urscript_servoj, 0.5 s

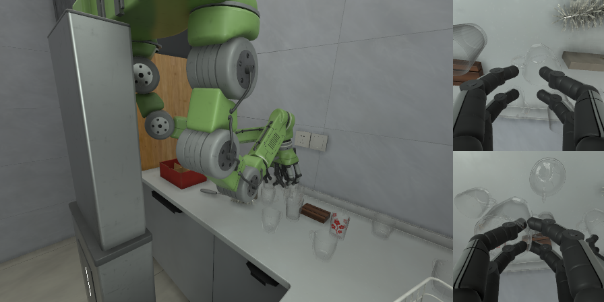R joints -10 -14 51 88 54 -154 -6, 483 -173 220, 18 -14 -97, 26 96 -9, 0, tips 18 -9 146, 18 6 145, -18 5 145, -18 -9 145. L joints -26 17 50 27 25 -101 -28, 608 -26 147, 21 2 -98, -9 100 0, 26, tips 18 21 146, 18 -21 147, -18 -21 147, -18 21 147. Torso joints 774. Base. Camera -225 -524 554, 68 68 -27, 71 -70 4
servoj([-0.1674, -0.2513, 0.8918, 1.5301, 0.9502, -2.6817, -0.1063]) # right
rq_move(255) # right
set_thumb([0.018, -0.009, 0.146]) # right
set_index([0.018, 0.006, 0.145]) # right
set_middle([-0.018, 0.005, 0.145]) # right
set_ring([-0.018, -0.009, 0.145]) # right
servoj([-0.4479, 0.2958, 0.8755, 0.4760, 0.4410, -1.7658, -0.4837]) # left
rq_move(203) # left
set_thumb([0.018, 0.021, 0.146]) # left
set_index([0.018, -0.021, 0.147]) # left
set_middle([-0.018, -0.021, 0.147]) # left
set_ring([-0.018, 0.021, 0.147]) # left
set_torso([0.774])
set_base([0.000, 0.000, 0.0000])

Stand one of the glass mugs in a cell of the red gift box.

servoj([-0.1683, -0.2580, 0.8968, 1.5192, 0.9241, -2.6509, -0.1304]) # right
set_thumb([0.020, 0.017, 0.129]) # right
set_index([0.017, -0.026, 0.124]) # right
set_middle([-0.019, -0.028, 0.122]) # right
set_ring([-0.019, 0.025, 0.123]) # right
servoj([-0.4400, 0.3629, 0.7330, 0.4682, 0.3954, -1.6393, -0.6125]) # left
set_thumb([0.018, 0.021, 0.147]) # left
set_torso([0.777])
set_base([0.000, 0.000, 0.0001])
